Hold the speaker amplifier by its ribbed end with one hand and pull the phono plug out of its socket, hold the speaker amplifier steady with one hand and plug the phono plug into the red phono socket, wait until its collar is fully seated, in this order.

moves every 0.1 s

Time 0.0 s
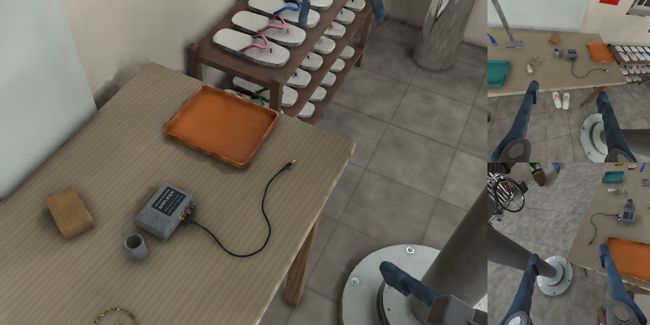C551 R546630436503563423400509503124e604638518 L530633302446561558572498569124e641622243

hold
R496502497500501500500 L498502503
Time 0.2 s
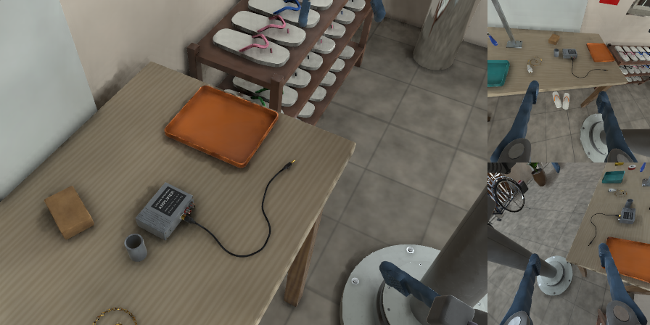C551 R546630436503563423400509503124e604638518 L530633302446561558572498569124e641622243

R491505493 L495506508
R480511484501504500500 L489513517501501501500
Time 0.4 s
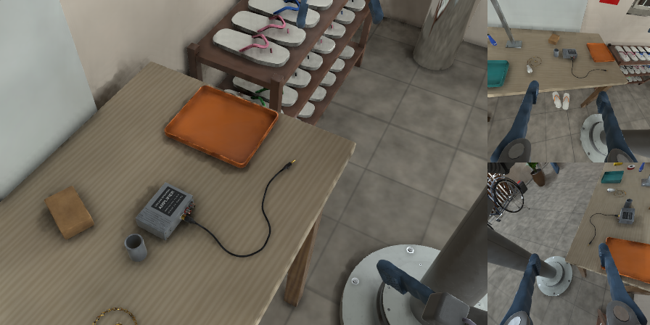C551 R545630435503563423400509504124e603638517 L529635303447562558572498569124e640622243

R468517474501506501500 L482520528502501502500
R458523465502508501500e472515471 L476527537503502503500
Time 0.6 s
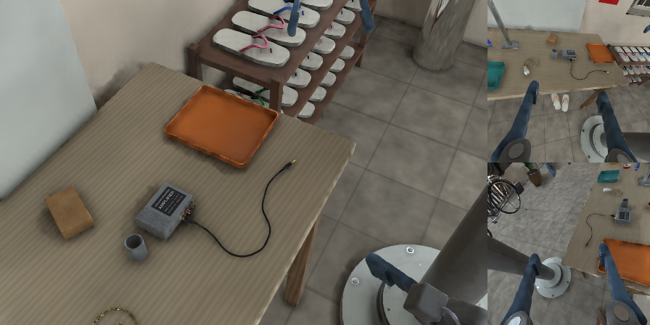C551 R539633430500564423401508507124e600639515 L526638308446560559573498569124e638624244

R452526459502509502500 L472531544503502504500
R449528457502509502500 L471534547504502504500e470541526
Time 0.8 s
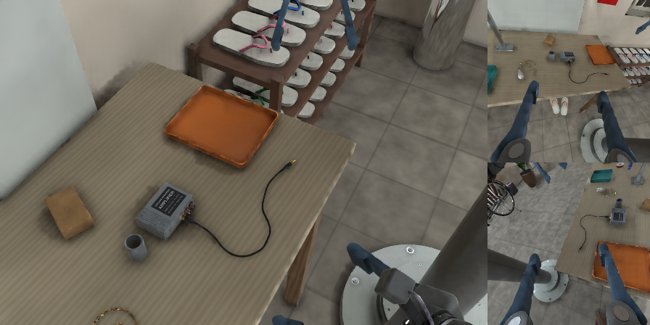C551 R531638424496565424401508512124e595642509 L522643315446558561574498567124e633628246

R448528456502510502500 L470535549504501505500e470544530
R447529456502510502500 L469535549503501505500e471543534
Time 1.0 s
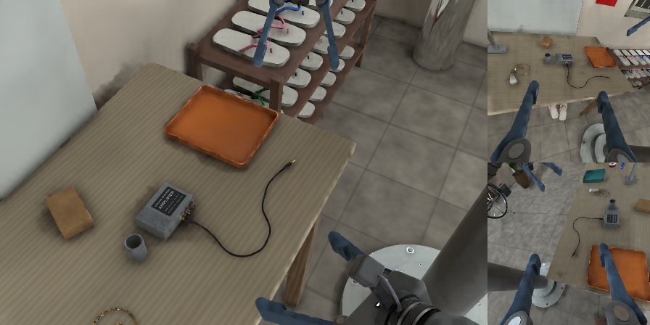C551 R525641419493566425401507515124e589644503 L519648321446556562574498567124e628635251

R447529456502511502500 L469535549503501505500
R447529456502511502500 L469535549503502504500
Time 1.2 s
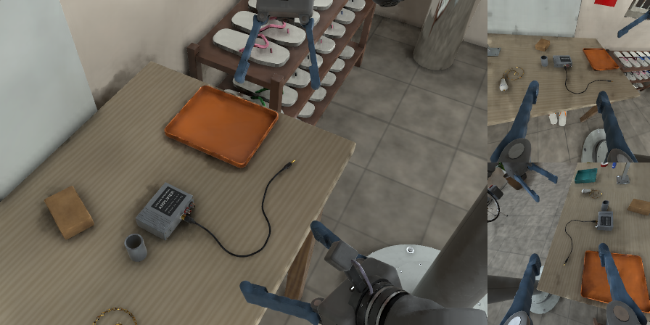C551 R514647410488567427403506522124e585646497 L512655331445553564575499566124e623642256

R447529456502510502500e475509454 L469535549503502504500
R447529457502510502500e476508452 L469535549503502504500
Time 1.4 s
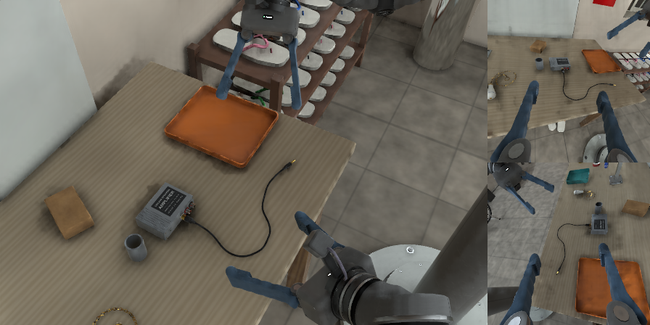C551 R505652403484567428404506527124e580647490 L507660339445551566576499565124e619647262

R447529457502510502500e478506450 L470536549503501504500
R448529456502511502500e478502451 L470535548503501504500
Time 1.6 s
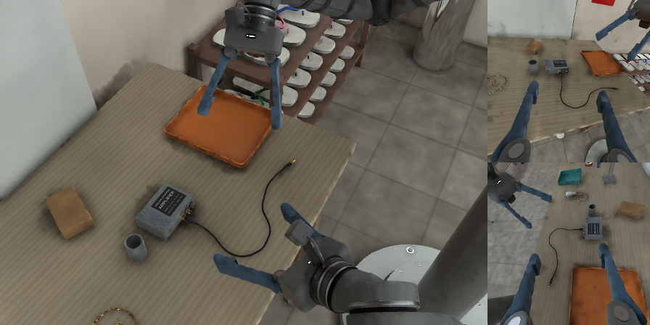C551 R496657396480568430405505532124e576648482 L503666347444548567577499564124e615652269

R448529456503511502500e477496456 L472533546503501504500
R447529456503511502500e476491457 L476528538503501503500
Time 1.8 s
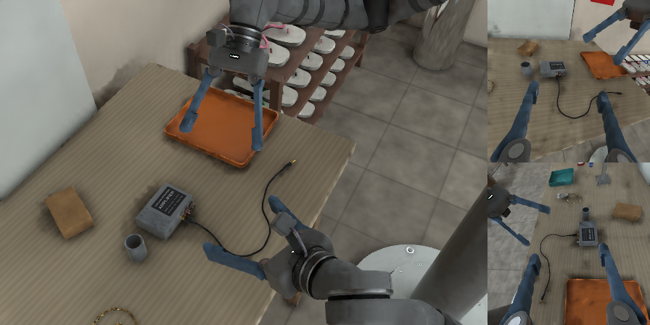C551 R490660391477569431407504536124e572648474 L499670353444547569577500563124e611656276

R447529457503511502500e475486458 L482522529502501502500
R448528457502510502500e477484456 L488514517
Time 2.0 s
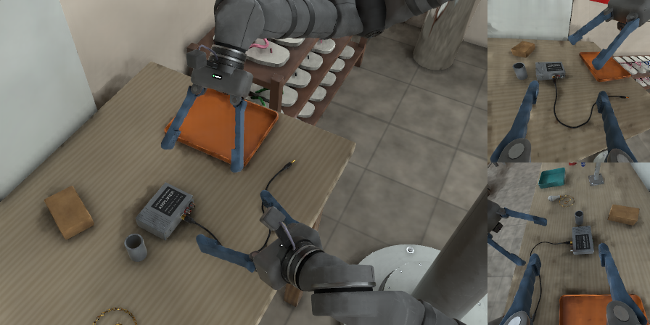C551 R479666382471570435410503542124e567646467 L495675359444545570578500563124e608659281

R450527459502510502500e477481456
R457524465502509502500e481482459 L498503503
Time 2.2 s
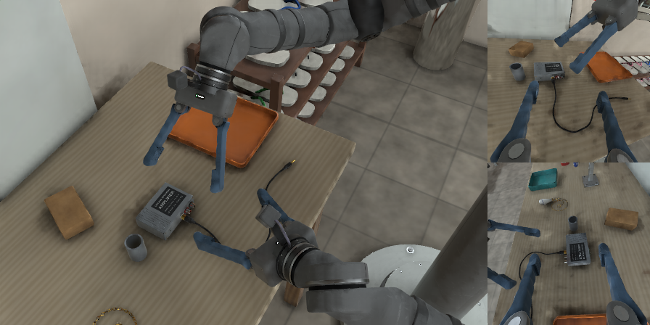C551 R471671376468571437412502547124e563642460 L494676361444544570578500563124e607659283

R467518473501507502500
R479512483501505502500
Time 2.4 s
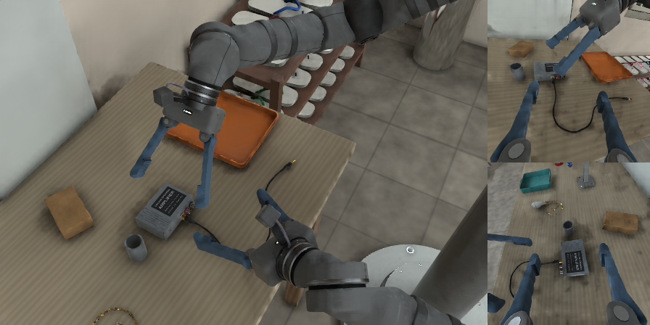C551 R466673372466571438413501549124e560639454 L494676361444544570578500563124e607660283

hold
hold
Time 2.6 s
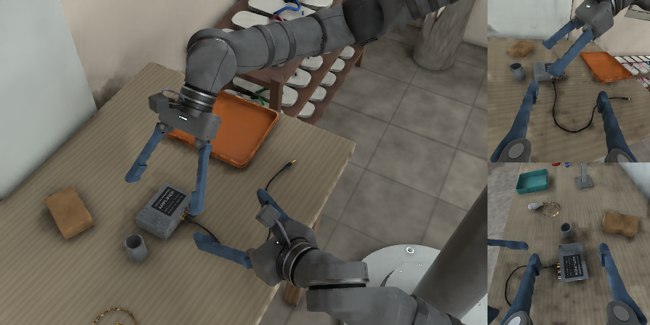C551 R464674370464571439414500551124e559638451 L494676361444544570578500563124e607660283

hold
hold
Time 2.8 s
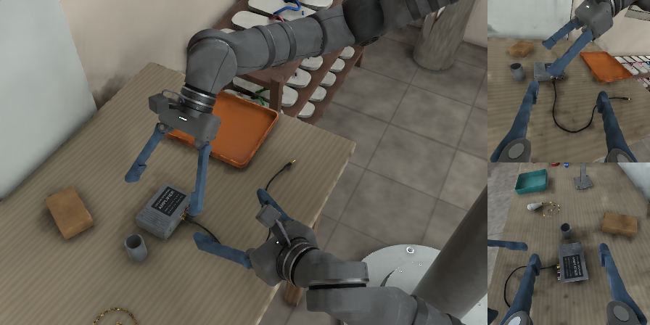C551 R464674370463571439414500551124e559639451 L494676361444544570578500563124e607660283

hold
R499503498500500500466
R497507495
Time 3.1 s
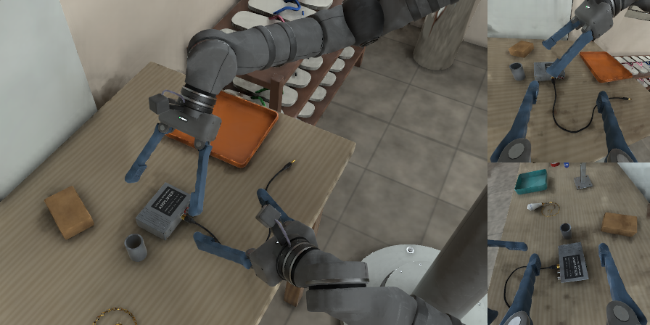C551 R464675370463571439414500552124e560639451 L494676361444544570578500563124e607660283

R493515491
R490522487
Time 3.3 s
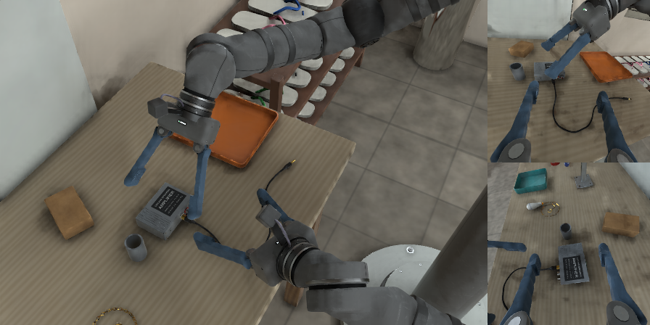C551 R463677369464571439414500551124e559638449 L494676361444544570578500563124e607660283

R489527484
R489528483500500500500
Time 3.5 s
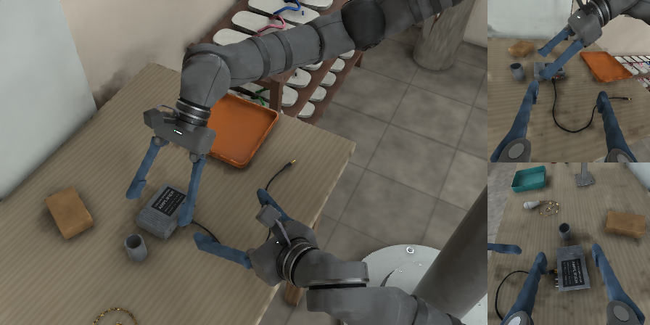C551 R461680367464571439414500551098e559637444 L494676361444544570578500563124e607660283

R491523486
R493517490
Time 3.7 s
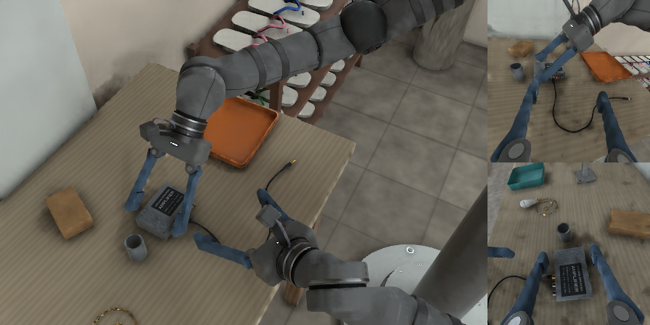C551 R459684364464571439414500551090e558635440 L494676361444544570578500563124e607660283

R497510494
hold
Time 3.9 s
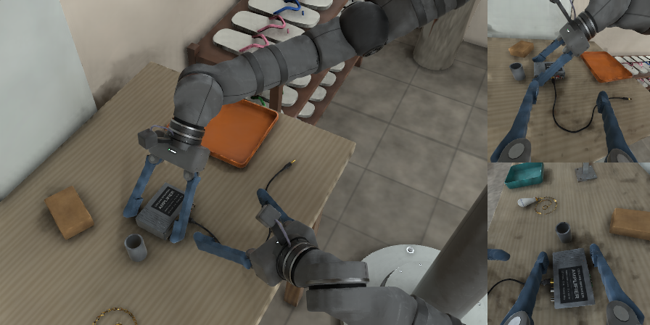C551 R458687363464571439414500551090e557634437 L494676361444544570578500563124e607660283

hold
R500500500500500500460
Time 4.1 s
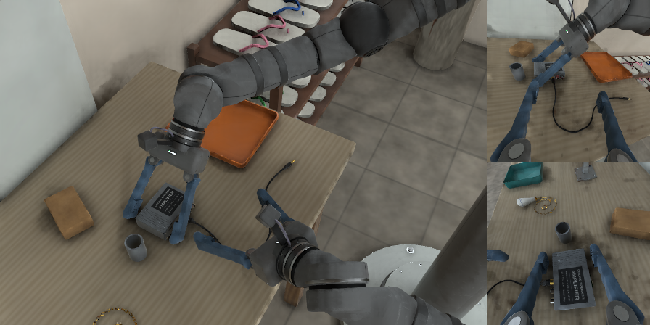C551 R458687362464571439414500551090e557634437 L494676361444544570578500563124e607660283

R500500500500500500460
R500500500500500500460
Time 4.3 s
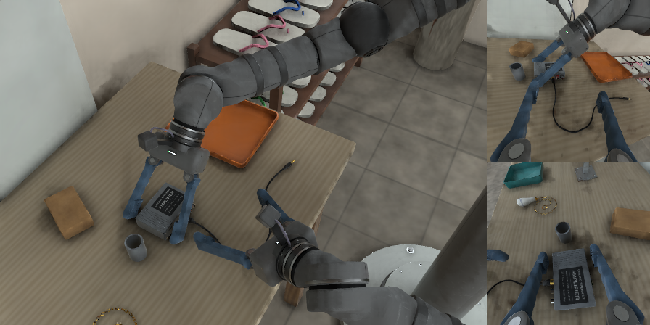C551 R458688362464571439414500551088e557634437 L494676361444544570578500563124e607660283

hold
R500500500500500500460
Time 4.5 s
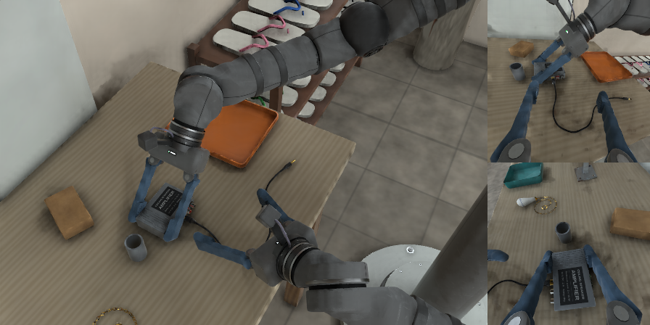C551 R458688362464571439414500551064e557634437 L494676361444544570578500563124e607660283

R500500500500500500490
R500500500500500500490
R500500500500500500490
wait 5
R503500503500503500500
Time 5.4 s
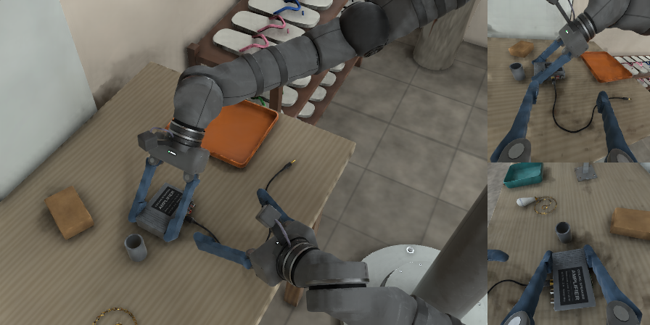C551 R458688362464571439414500551064e557634437 L494676361444544570578500563124e607660283

R506500506500506500500
R514500512500512500500
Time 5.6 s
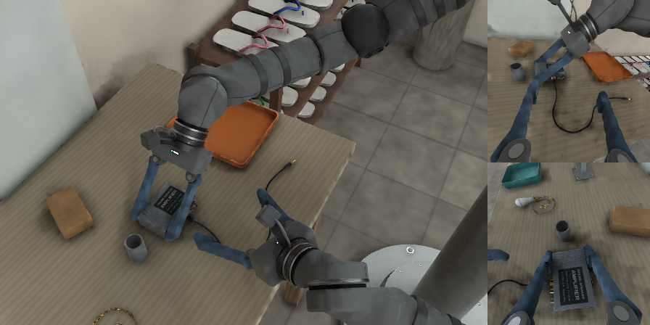C551 R459688363461571441416500555064e558636438 L494676361444544570578500563124e607660283

R521500516500517500500e521534537
R527500518500520500500e523532542
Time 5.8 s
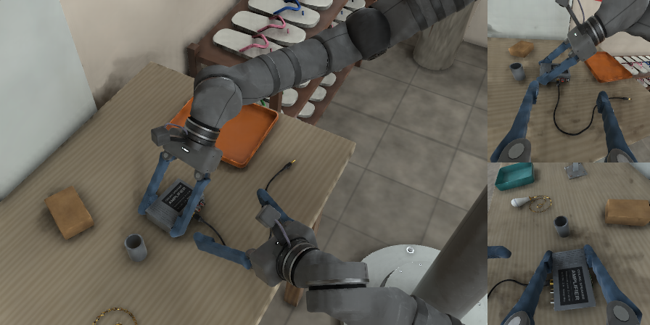C551 R463688366455571445422500563064e562642444 L494676361444544570578500563124e607660283

R528500518500521500500e520525540
R524499515500518500500e513514533
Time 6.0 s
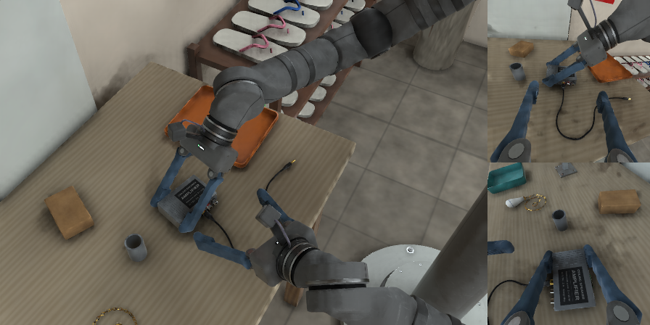C551 R466688368451571450428500570064e566647451 L494676361444544570578500563124e607660283

R518499511499513499516e507506524
R510500506499508499500e502501515
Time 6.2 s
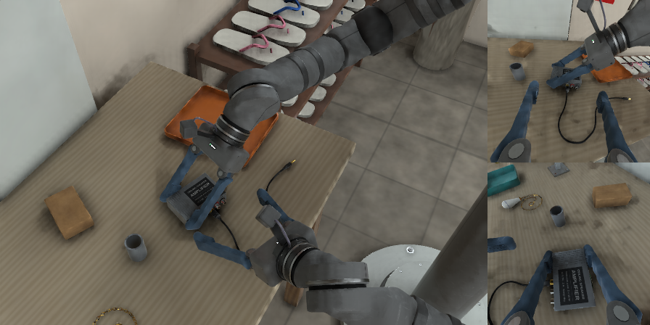C551 R470688371446571455436500577064e568648455 L494676361444544570578500563124e607660283

hold
hold
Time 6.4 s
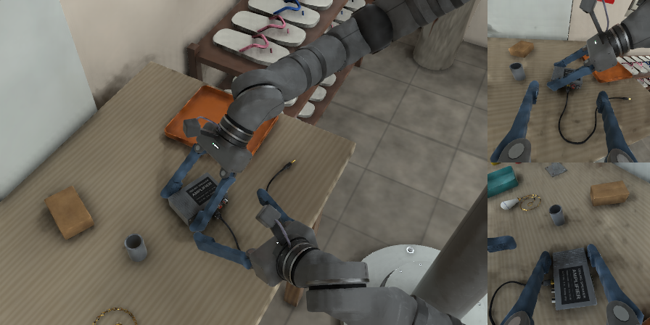C551 R471688371445570455437501578080e568648457 L494676361444544570578500563124e607660283

hold
hold
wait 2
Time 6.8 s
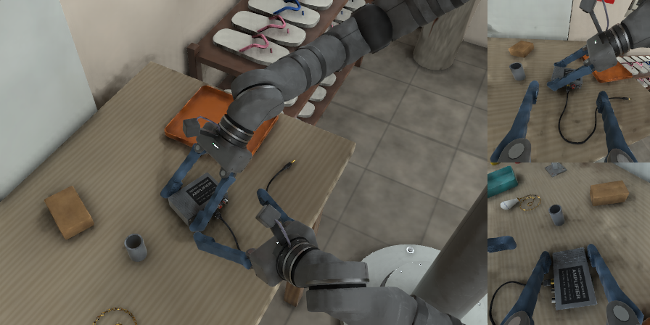C551 R471688371445571455438501578080e568648457 L494676361444544570578500563124e607660283

R500500500502499498500 L499501501500500501460
R500500500504499496500e488487499 L499502501500500501460
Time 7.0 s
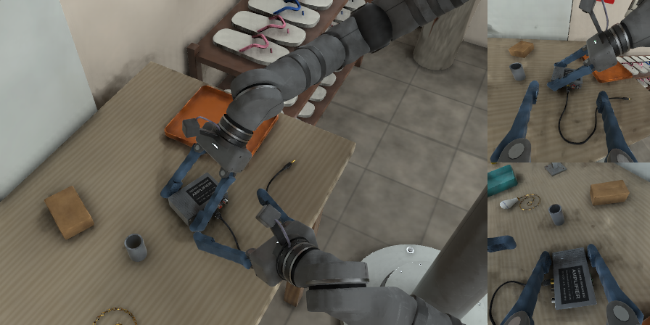C551 R471687371446572456437501578080e567648457 L494676361444544570578500563124e607660283

R500501499507499492500e478474495 L498505503500499500460
R500502500511499487500e471462490 L497507504
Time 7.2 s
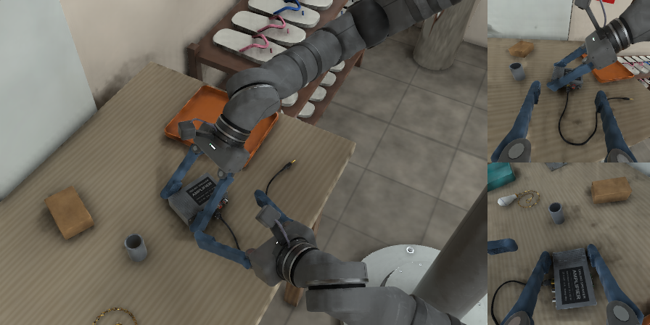C551 R471688371448574458437500578080e565645457 L494677361443544570578500563117e607660284

R500501500513499484500e466453481 L496509505501499500460
R500501501515499482500e467448473 L495509505501499500460
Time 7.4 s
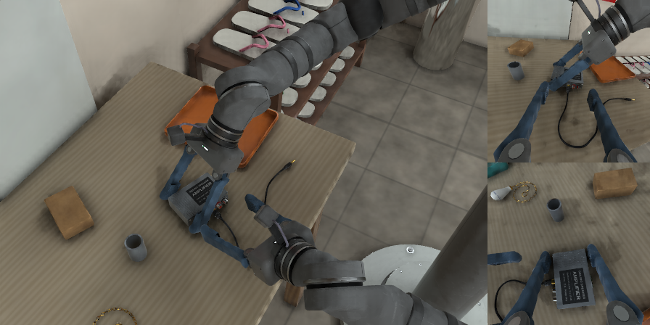C551 R471688371457583464436501577080e559638454 L493678362443544570577500563084e607661285

R500501501515499482500e471447465 L495510505500499500460
R500500502515499483500e476450459 L495510506500500500460
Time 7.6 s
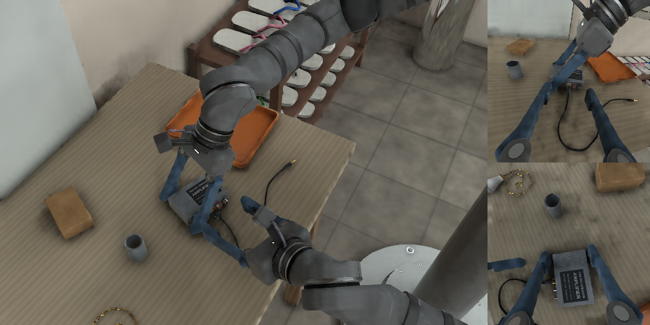C551 R471689371466589471436501577080e554629450 L492680363443544569577500564060e607661286

R500499501512500486500e484459462 L495510506500500500460
R500498501509500490500e490470469 L496509505500500500473
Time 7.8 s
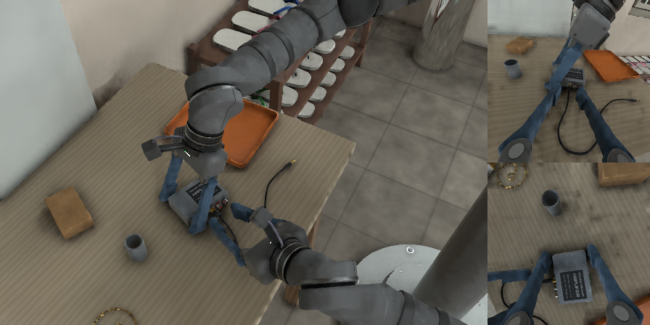C551 R471689371473594477436501577080e551622443 L492682364443544570577500564027e606662288

L497507504
L498506503500499501500
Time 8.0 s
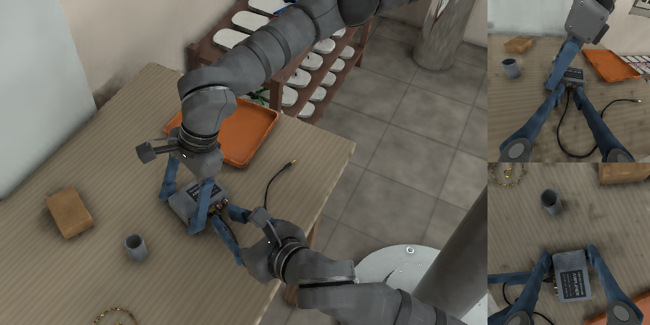C551 R471688371476595480436500577080e550618439 L491683365443544569577500564020e606662289

hold
hold
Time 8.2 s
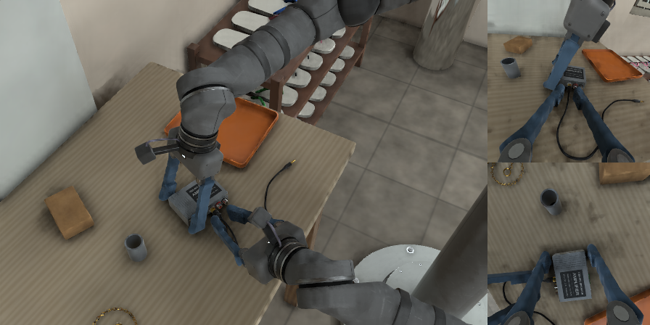C551 R471688371476595480436500577080e549618438 L491683365442543569577500564020e606662289

hold
R500500500500500500460
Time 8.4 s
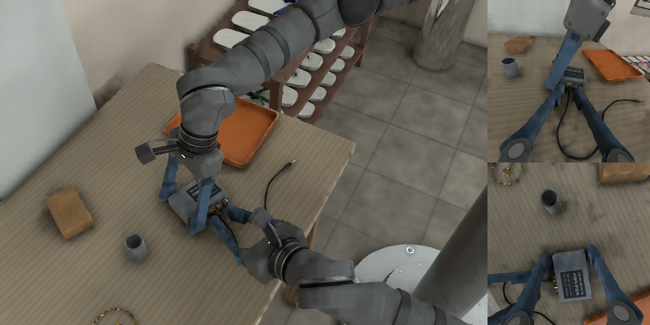C551 R471688371477595480436500577080e549618438 L491683365442543569577500564020e606663289

R500500500500500500460
R500500500500500500460
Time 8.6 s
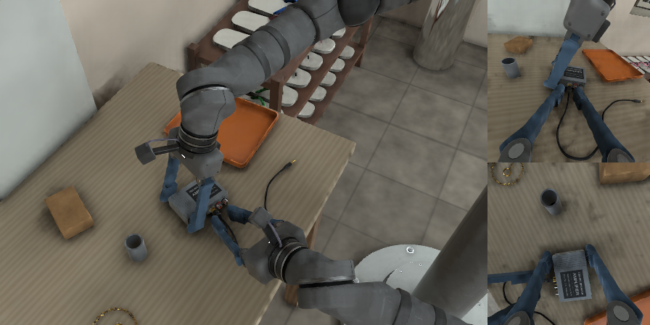C551 R471688371476595480436500577065e549618438 L491683365442543569577500564020e606663289

R500500500500500500460
R500500500500500500490
R500500500500500500490
R500500500500500500490
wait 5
L499501501
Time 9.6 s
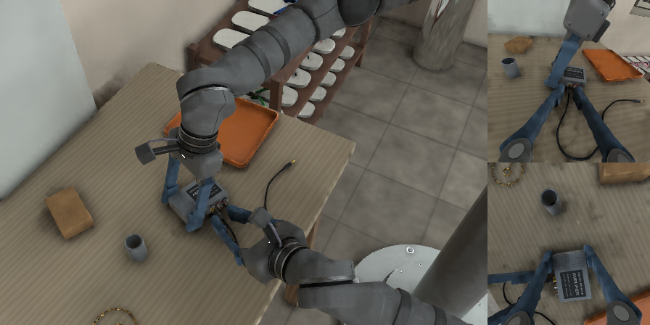C551 R471688371476595480436500577064e549618438 L491683365442543569577500564020e606663289

L497502503
L495504506
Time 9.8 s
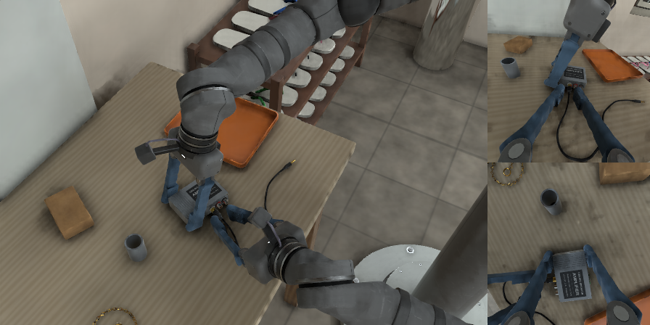C551 R471688371476595480436500577064e549618438 L491684365442543569577500564020e606663290

L494506509
L493507511
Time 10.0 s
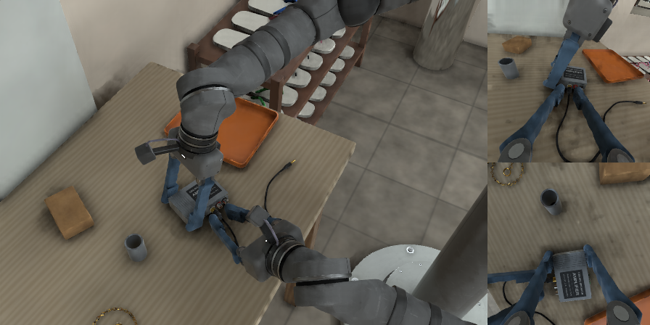C551 R471688371476595480436500577064e549618438 L490684367442543569577500564020e605663291

L492507511
L493505509
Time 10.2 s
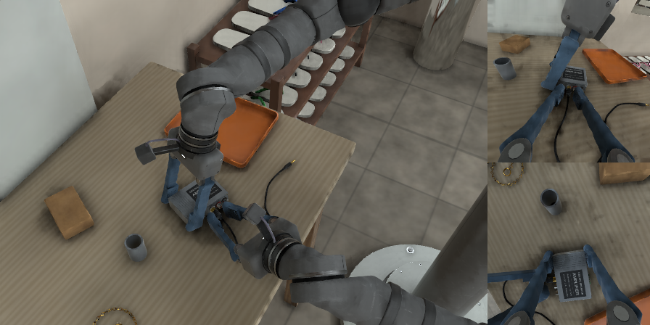C551 R471688371476595480436500577064e549618438 L489686369442543569577500564020e604663293

L495504506
hold
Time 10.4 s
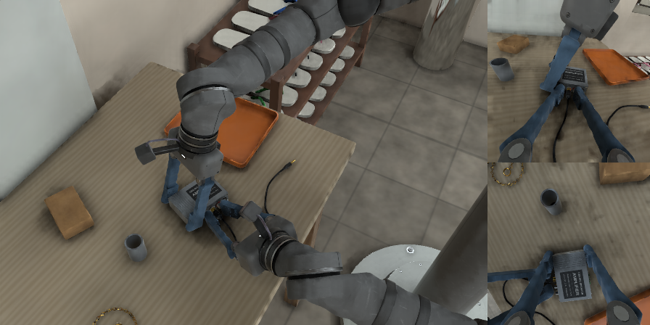C551 R471688371476595480436500577064e549618438 L488686370442543569577500564020e603663294

L499502501
hold
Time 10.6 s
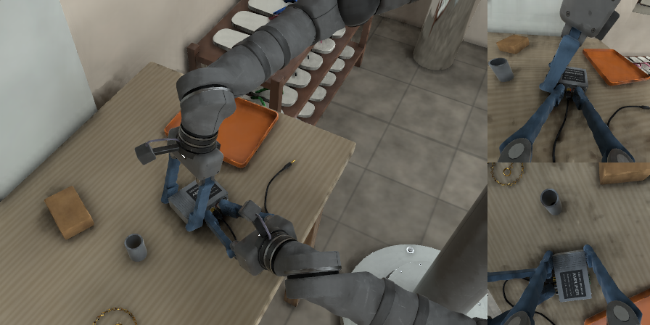C551 R471688371476595480436500577064e549618438 L487687370442543569577500564020e603663294

L500501500500500500480
hold
L500500500
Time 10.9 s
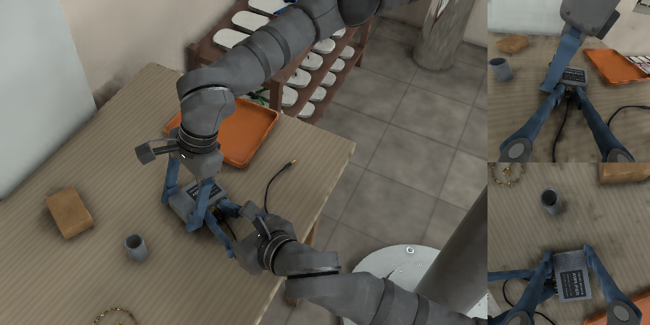C551 R471688371476595480436500577064e549618438 L487687370442543569577500564020e603663294

hold
hold
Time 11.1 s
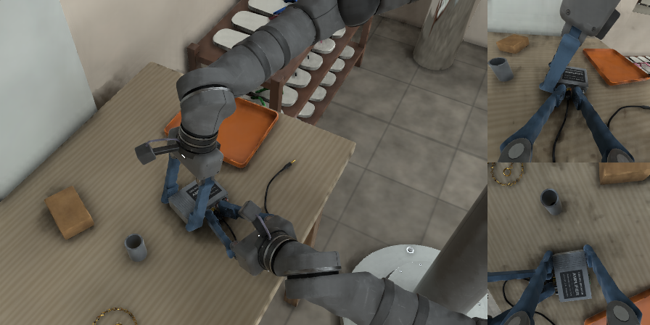C551 R471688371476595480436500577064e549618438 L487687370442543569577500564014e603663294

hold
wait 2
L501500498
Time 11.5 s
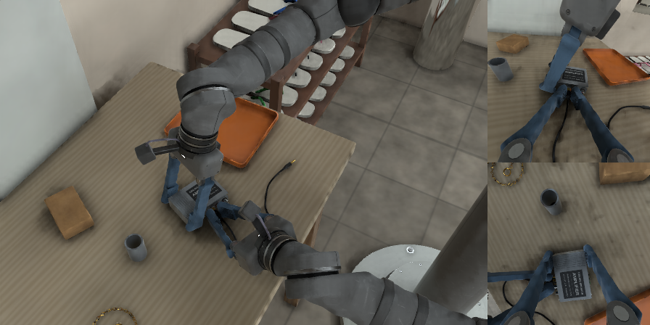C551 R471688371476595480436500577064e549618438 L487687370442543569577500564009e603663294

L503500495
L504500492500501500500
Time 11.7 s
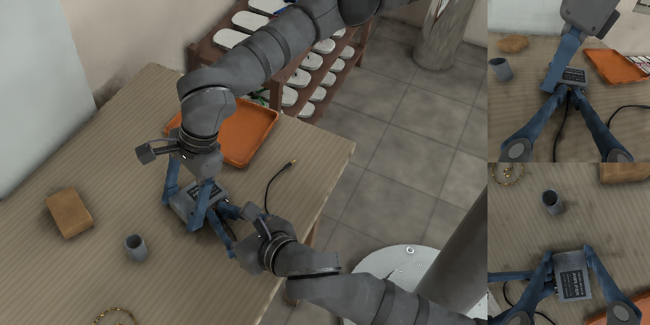C551 R471688371477595480436501577064e549618438 L488687370442543569577500564009e603663294

L505500491
L505500490498501501500
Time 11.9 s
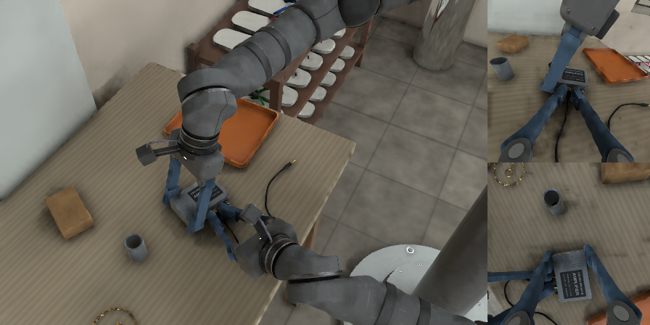C551 R472688370477595480437501577064e550618438 L488687369442543570577500563009e603663293

L506501490496501504500
L506501489492501508500
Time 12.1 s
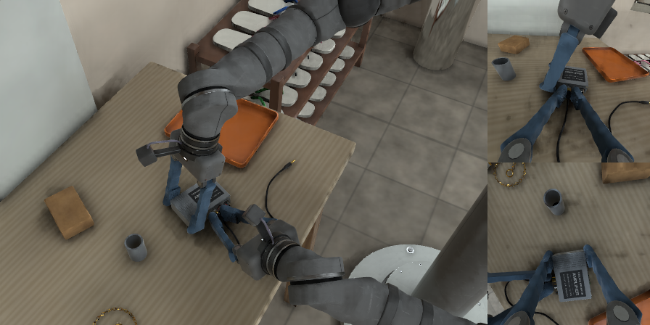C551 R472688370477595480437501578064e550618438 L489687368442543569578504563009e604663292

L507501489490501511500
L507501488490501511500
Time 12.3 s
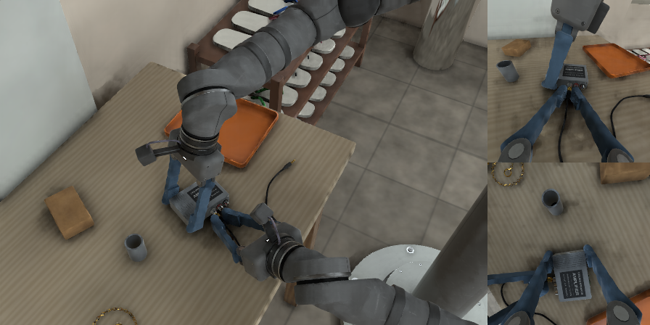C551 R471688371476595480436500577064e549618438 L490687366439543567577512562009e606663291

L507500490492501509500
L506500498495500506500
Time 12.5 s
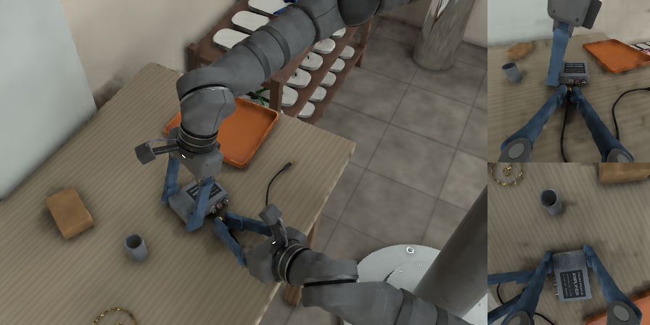C551 R471688371477595480436500577064e549618438 L491687365438543565577519561009e608663289

L506499504498499503500
L507500510499498501500
